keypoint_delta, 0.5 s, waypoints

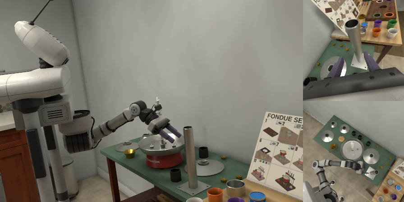R 57 428 1309, 69 60 -41, -51 1 -86, 60. Base. Camera 652, -2 19 98, 99 11 0

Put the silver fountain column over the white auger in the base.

R518499480501494488495493492 B500500500
